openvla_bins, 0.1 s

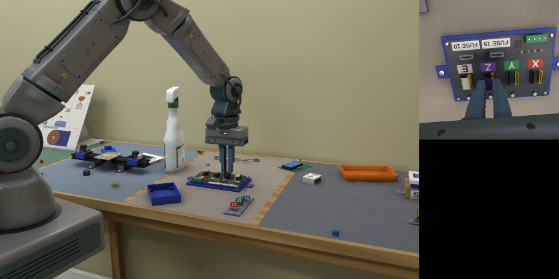R 49 81 1127, 2 97 24, -92 -8 38, 9. Base. Camera 382, -1 -97 -23

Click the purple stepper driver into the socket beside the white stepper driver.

128 131 129 128 128 128 22 128 128 128
